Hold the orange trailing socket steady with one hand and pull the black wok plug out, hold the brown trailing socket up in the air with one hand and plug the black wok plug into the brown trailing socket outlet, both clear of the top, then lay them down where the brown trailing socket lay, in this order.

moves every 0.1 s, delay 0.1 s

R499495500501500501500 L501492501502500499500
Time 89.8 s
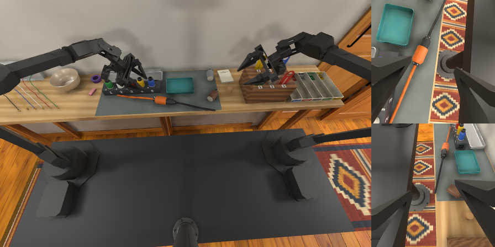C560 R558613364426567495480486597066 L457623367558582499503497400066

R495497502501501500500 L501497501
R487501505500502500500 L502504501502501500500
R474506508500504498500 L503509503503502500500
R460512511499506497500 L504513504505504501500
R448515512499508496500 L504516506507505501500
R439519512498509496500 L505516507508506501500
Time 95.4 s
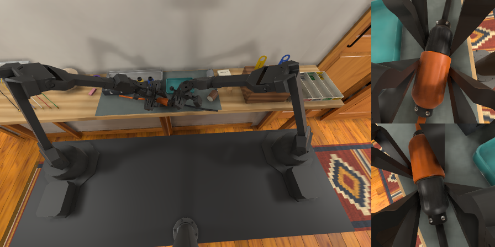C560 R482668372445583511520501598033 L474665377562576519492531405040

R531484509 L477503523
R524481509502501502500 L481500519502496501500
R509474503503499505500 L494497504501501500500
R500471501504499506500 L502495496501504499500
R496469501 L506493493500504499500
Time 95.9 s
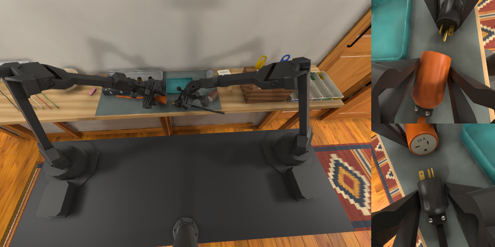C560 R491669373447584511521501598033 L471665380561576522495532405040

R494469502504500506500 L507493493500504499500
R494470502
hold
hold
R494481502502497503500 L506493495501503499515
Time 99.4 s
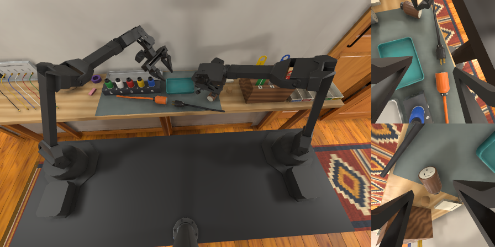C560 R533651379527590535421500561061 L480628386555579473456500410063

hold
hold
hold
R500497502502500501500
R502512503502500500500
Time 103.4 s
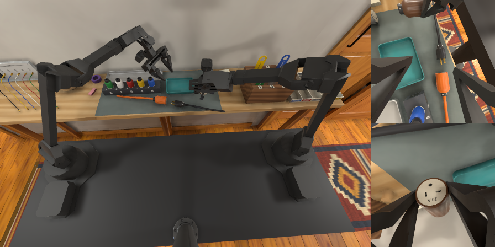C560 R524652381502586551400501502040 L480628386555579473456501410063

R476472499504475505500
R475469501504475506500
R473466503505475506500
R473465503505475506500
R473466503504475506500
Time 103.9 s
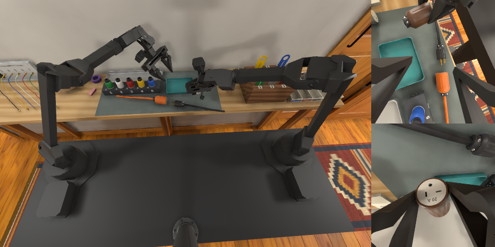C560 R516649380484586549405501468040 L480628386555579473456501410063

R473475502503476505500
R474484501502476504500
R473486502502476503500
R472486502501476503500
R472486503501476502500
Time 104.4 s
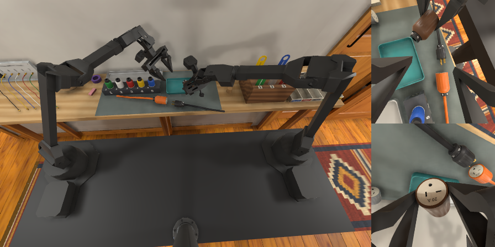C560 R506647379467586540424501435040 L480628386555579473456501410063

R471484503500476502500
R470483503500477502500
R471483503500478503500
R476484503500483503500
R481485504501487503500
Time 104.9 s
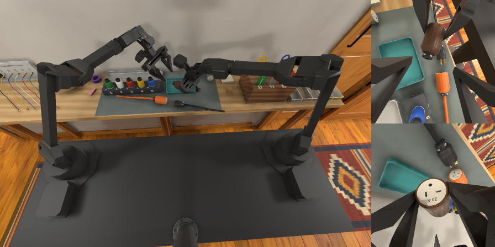C560 R496644379457586527449501414040 L480628386555579473456501410063

R487487504
hold
R495489503 L501492501
hold
L502491500
L506486496502499495500
L511482491502498492500
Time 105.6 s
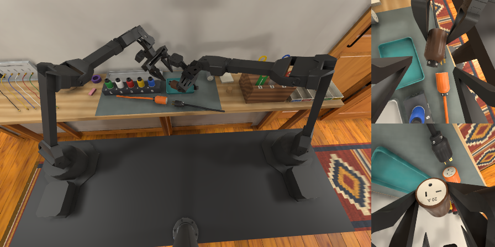C560 R494643379455586524454501411040 L480628386555579473456500410063

L516485487502498489500
L520487485502498489500
L519496488501498492500
L516506491500498496500
L510504495500499497500
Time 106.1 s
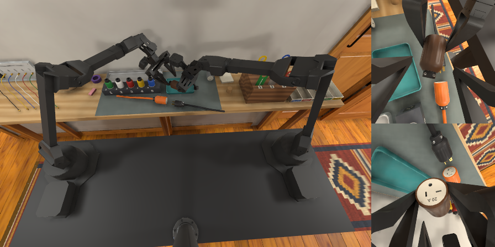C560 R494643379455586524454501411040 L485633383561574473458501409063

L506501497500500498500
hold
hold
L504499499500500499495
L507502499499499499492
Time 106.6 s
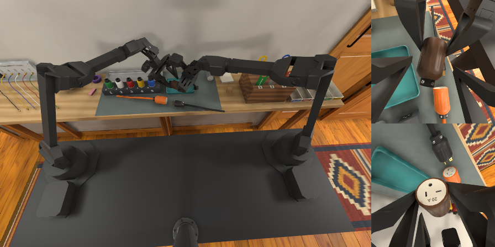C560 R494643379455586524454501411040 L487635382563573473459501409063

L509506498
L511508497499498499500
L511507496499499499500
L510505496
L507502497
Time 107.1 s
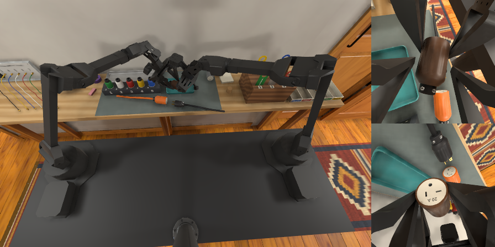C560 R494643379455586524454501411040 L490638382563573473460500408055

hold
hold
L503495500501500499489
hold
hold
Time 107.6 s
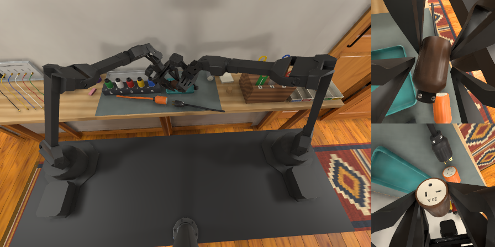C560 R494643379455586524454501411040 L491640381563573472460499408046

hold
L503494500501500499460
L503494500501500499460
L503494499501500499490
L503494499501500499490
L503494499501500499490
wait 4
R498487501
hold
hold
hold
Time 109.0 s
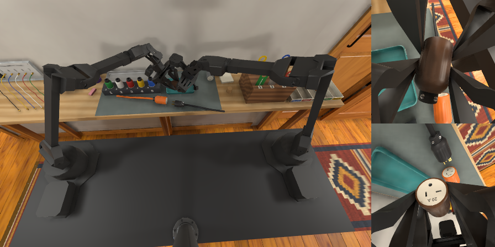C560 R494643379455586524455501411040 L491640381563573472460499408040

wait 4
R498487501502500503510
R498487501502500503508
hold
R498487501
R499485501501500502511
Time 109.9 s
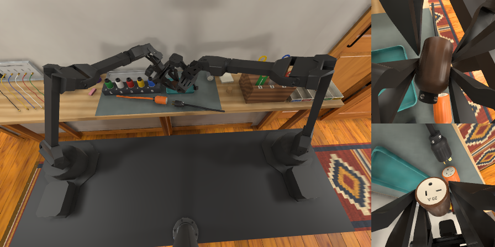C560 R494643379454586524454501411048 L491640381562573472460499408040

R500478502502500503500
R502471502503500504500
R506463500
R511454497503501505500 L501491500
R513445494502504504500 L498481499503497497500
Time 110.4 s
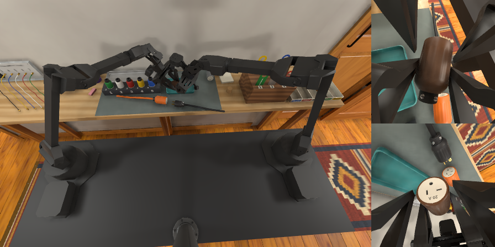C560 R495642379455586524455501411059 L491640381562573472460499408040

R513445493500509503500 L493473498504494496500
R511463494497517498500 L485470495504488496500
R506481495494524494500 L478465492505484496500
R503489496492530492500 L471468489504480497500
R501496498490533491500 L468475487503479497500
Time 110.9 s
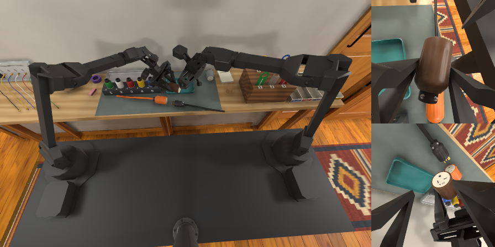C560 R500633377464589527438498422059 L486641379565573479471498404040

R500501499489534490500 L467479486502478498500
R500500499488535491500 L467481486502478498500
R500500499487536493500 L468482486502478498500
R501500498486536495500 L470483487502479498500
R500500498485536497500 L475483489502483498500
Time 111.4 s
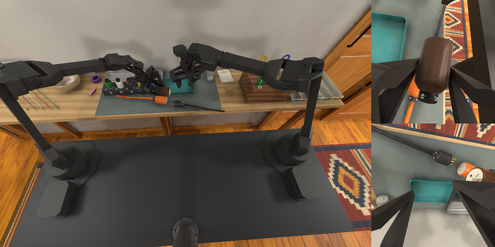C560 R501636376489597521408498461059 L474642373566575496499495400040

R500500498484536499500 L481482492503487497500
R500500498484536500500
R500500498484536501500 L494481499
R500501498484536502500
R499499498485536504500
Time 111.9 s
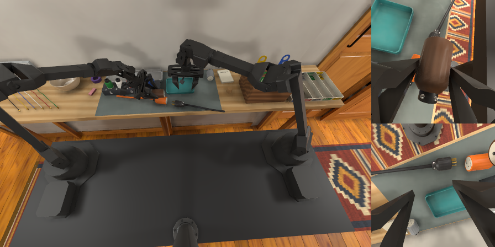C560 R501639374498600502401498510059 L468642370566575504511495401040

R498492499486536508500
R498485499487536512500
R497485499488536514500
R498484499489537515500
R497480500490537516500
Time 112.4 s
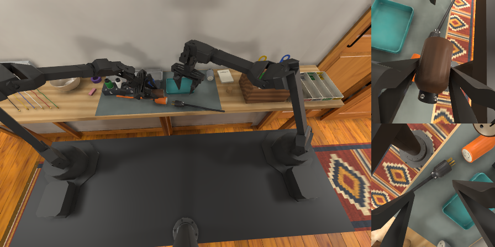C560 R501643373488598485418498557059 L468642370566575504512495401040

R496481500490536516500
R496482501492536518500
R496483501494536519500
R496482502496537520500
R496482502497537520500
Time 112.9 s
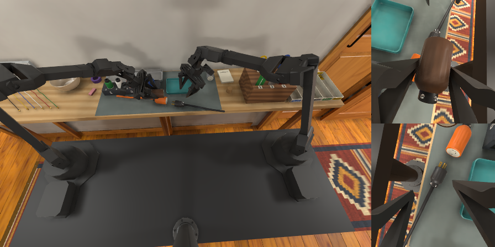C560 R500645372463592483455498589059 L468642370566575504512495401040

R495483501498536520500
R495488500498535519500
R494503500498530516500
R492516499498523511500
R491517500500514508500
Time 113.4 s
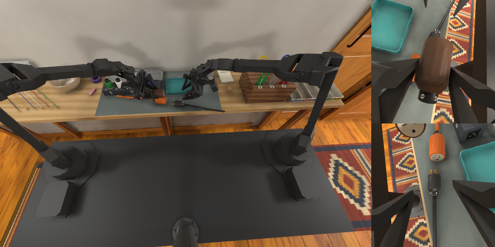C560 R498650372443582500499500600059 L468642370566575504512495401040

R490511501
R493508500
hold
hold
hold
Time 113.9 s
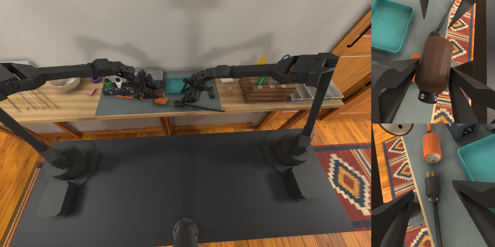C560 R496654372439579506508500600059 L468642370566575504512495401040

R496504498500502501500
R494511497500505502496
R491521496500507503500
R488527496500509504494
R484526499501507504500
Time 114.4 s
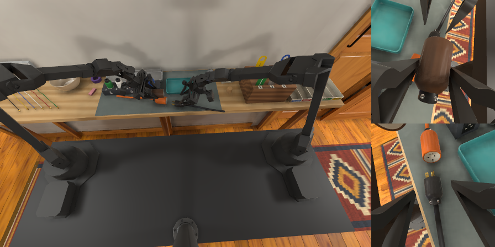C560 R495658372438578508513500599049 L468642370566575504512495401040

R482521502502505504500
R484515503
R486508503
hold
hold
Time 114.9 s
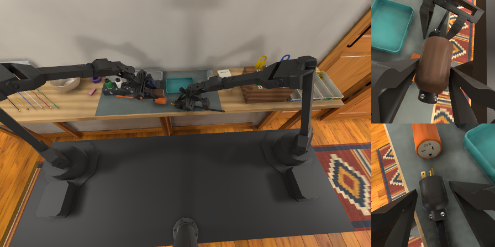C560 R490668372437577512519500598049 L468642370566575504512495401040

hold
R494492503501500503489
hold
hold
hold
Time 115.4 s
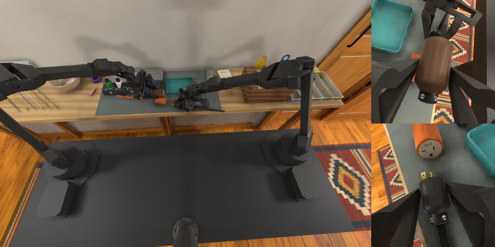C560 R490669372436576512518500598038 L467642370566575504512495401040

R496493503
hold
R496493503502500501462
hold
hold
hold
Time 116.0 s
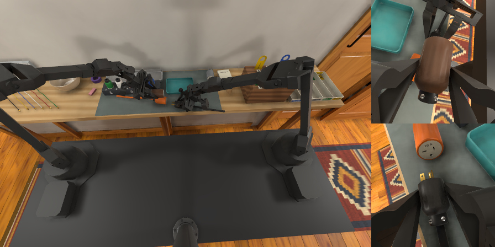C560 R490669372436576512519500598034 L467642370566575504512495401040

hold
hold
R496493503501501502500
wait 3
R495476503502500503500
R495459503503499505500
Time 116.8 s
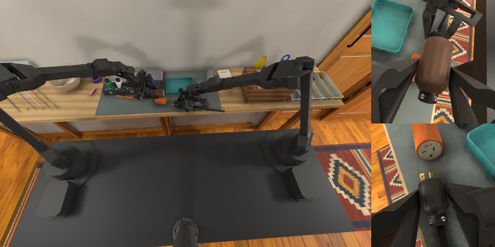C560 R489669372436576512519500598033 L467642370566575504512495401040

R496444504
R497430505503497506500
R499422506501494506500
R500420504500490506500
R499423502499487506500
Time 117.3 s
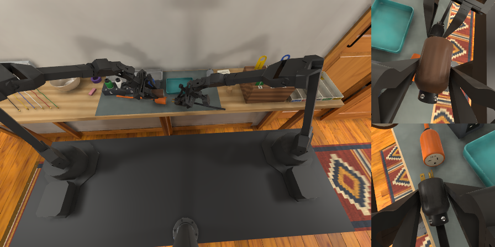C560 R490660371436576509516502599033 L467642370566575504512495401040

R497430500498486506500
R491451499497488504500
R485471498497491502500
R483482499
R484493499
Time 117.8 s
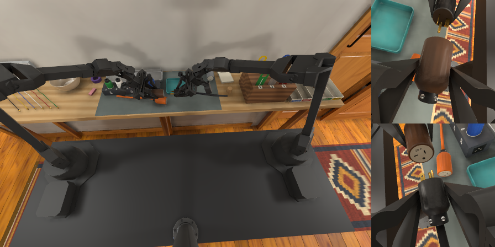C560 R489644370434575494500508600033 L467642370566575504512495401040

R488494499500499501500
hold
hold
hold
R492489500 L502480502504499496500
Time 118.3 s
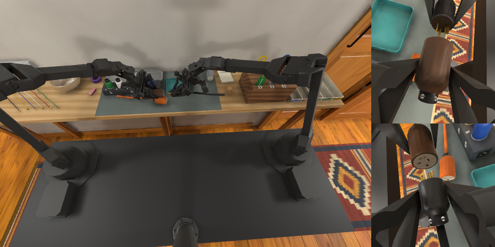C560 R486644370435576491498510600033 L467642370566575504512495401040

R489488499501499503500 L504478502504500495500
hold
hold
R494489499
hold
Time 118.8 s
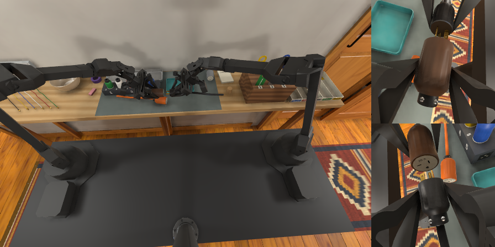C560 R485644369435576491498510599033 L468642370567574504512495401040

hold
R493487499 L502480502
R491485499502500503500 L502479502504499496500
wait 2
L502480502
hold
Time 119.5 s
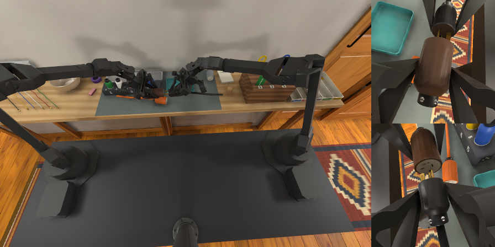C560 R483643369435575491497509600033 L468641370568573504512495401040

L502480502504500497500
R496488502502500502500
R496488503
R496488503 L502480501504501497500
R496488503502500502500
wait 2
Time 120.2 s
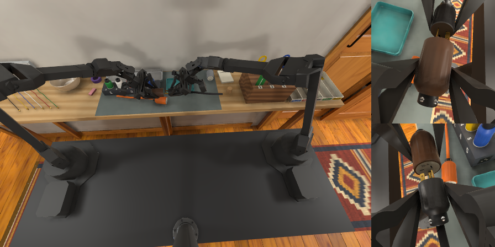C560 R483643369435575492497508600033 L468641370568573504512495401040

R495490501501501501500
R493489500 L503479502505500496500
R493489500502501501500
hold
R494489500
hold
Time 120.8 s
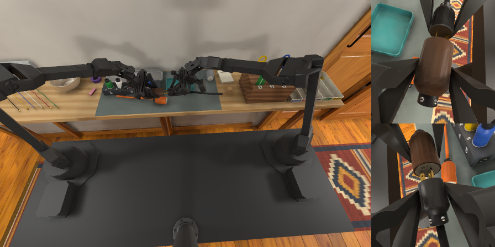C560 R483643369436576493498508600033 L469641370568573504511495401040

hold
R490480494502500505500 L509479496503501496500
R486471486502500507500 L517477490502502495500
R481468479501499508500 L524475486502502494500
R478465474501498509500 L529473482502503493500
R474463468501497509500 L534471479503503492500
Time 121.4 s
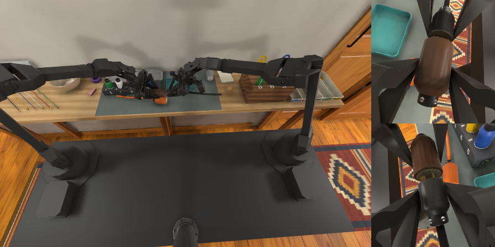C560 R481642368435576493499508600034 L470641369569573504511495401040

R471461462501496510500 L537469476503505492500
R471461459501494510500 L537468474503506492500
R471460458501492511500 L536468473502508492500
R472460462501495511500 L536468477502505491500
R471460465501497511500 L536468479502503491500
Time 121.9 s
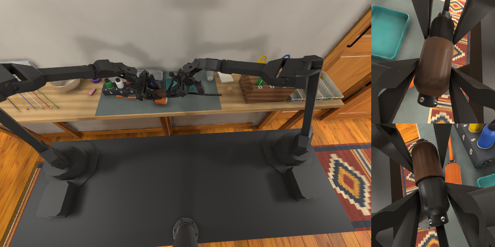C560 R481642366435576493498508600034 L471641368569573503510495401040

R472460464501497510500 L536468479
R498486501501500503500 L501491502502500498500
L501491500
hold
hold
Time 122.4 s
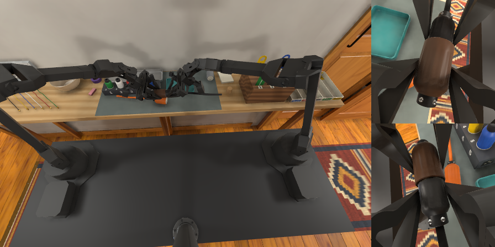C560 R480642367435576493499508600033 L471641368569572504512494401040

L501491500
hold
R499487501502499502500 L500491501502501499500
R500487502 L499492502
R501488503502500502500 L498493503502500499500
R502488505 L496493504502500500500
hold
hold
R500488503 L499492502502500499500
R499487501502499502500 L501491501
R499487500
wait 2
L501491501503501499505
hold
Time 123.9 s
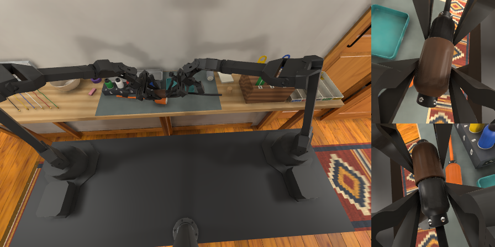C560 R480642366435576493499509600033 L471641368569572503512494401040

L501490501503501498522
L500488501
R498486500 L497485500
L491480499
R500484501502500503500 L483472497
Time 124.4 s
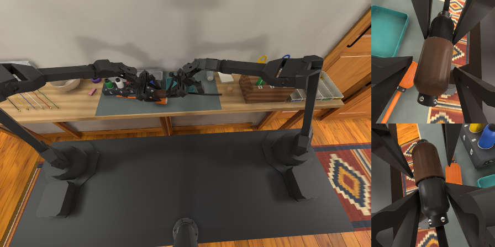C560 R481642366435576493498508600033 L471641368569573503510494401063

R503479502502502504500 L475462494
R512478504503504504500 L468455489503499498500
R524477508504508505500 L462453482
R538474512505512506500 L458453475
R551474517506516506500 L455454468
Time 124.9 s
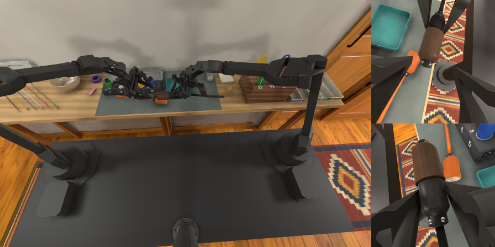C560 R485645367436577495502508600033 L461632364569573503511494401063

R560477519506518505500 L454456464502500499500
R566480520506520505500 L455458463
R568481519506520505500 L460463467
R570482519506521505500 L469470473
R570483519506521504500 L479478481
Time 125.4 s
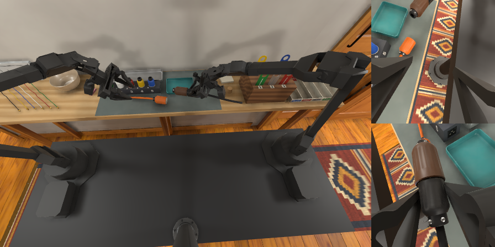C560 R508646373437576513525504597033 L445619352568573502511493401063

R571485519506521504500
R568489518506519503500
R563495517506517503500
R554506515504513502500
R543521511502509501500
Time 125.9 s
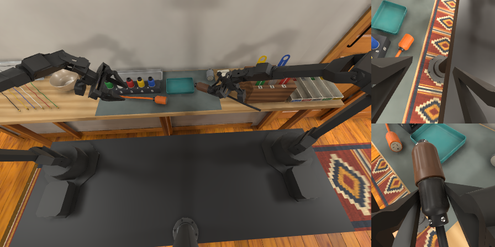C560 R534648378442575531547501588033 L441616349568573503511494401063

R533526508500506501500 L498492498
R523524506
R515519504499504500500
R509510503
hold
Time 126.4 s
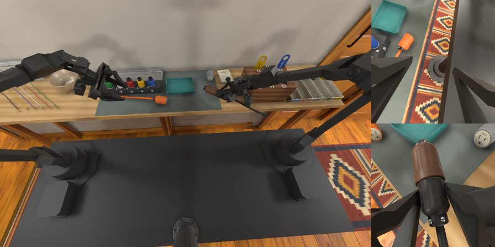C560 R545657381444576534552500585033 L441616349568573502511493401063

hold
hold
hold
R501503502500501501500
R501507502
R500514501499501502500
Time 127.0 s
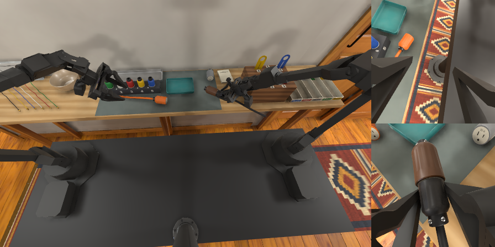C560 R546658381444575534552500585033 L441616349568573502511493401063

R499519500498502503500
R499521499
R499521500498503503500
R500516500
R500510501
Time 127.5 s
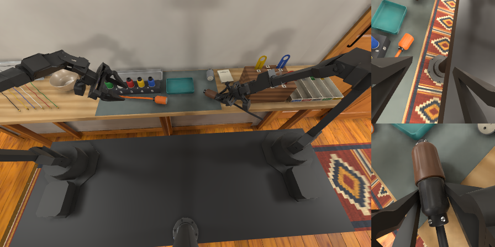C560 R545665381443575534553502585033 L441616349568573502511493401063

R500505500
hold
hold
R498494502501500501500
hold
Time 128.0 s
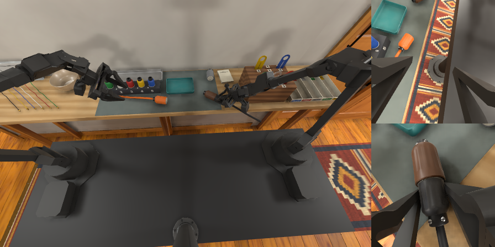C560 R545668381443574534554503584033 L441616349568573502511493401063

hold
hold
R498494502501500501500
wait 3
R498494503502500501507
hold
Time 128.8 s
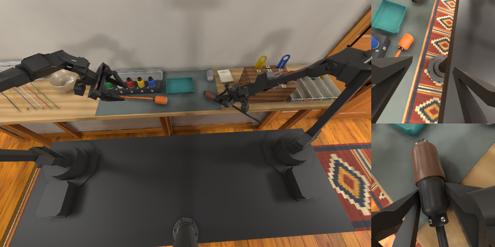C560 R545668381443575534555504584033 L441617349568573502511493401063

R498494503502500501519
R499496502
R500498501501500501500
R501493500
R503483500502500501500
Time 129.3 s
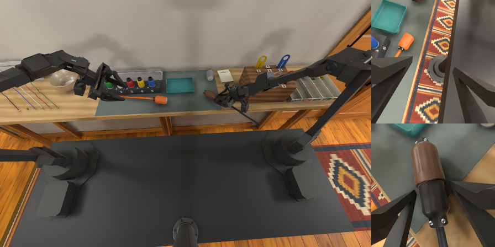C560 R545667381442574535554503584052 L441617349568573502511493401063

R506470499503500501500
R507456497504499502500
R507449489504496502503
R505448479504492502505
R500450466504486501500
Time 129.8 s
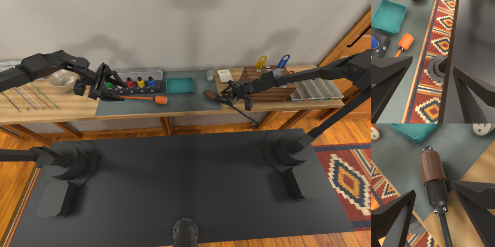C560 R547659378442574533554505584057 L441617349568573502511493401063

R496453455504481501503
R492458447503478500500
R491461444503477500500
R491467450503480501500
R493473460503484501500
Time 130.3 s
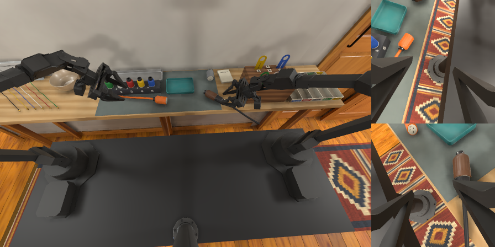C560 R546645361436574520533504594060 L441617349568573502511493401063

R495480473502490501500
hold
hold
hold
R499492498502499502500
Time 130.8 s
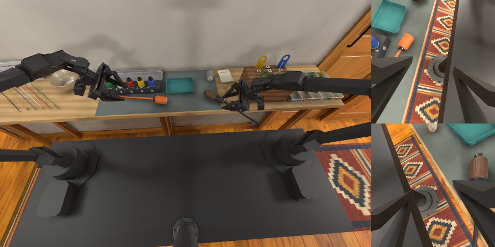C560 R544640353434574513522503597060 L441617348568573502511493401063

hold
hold
hold
hold
hold
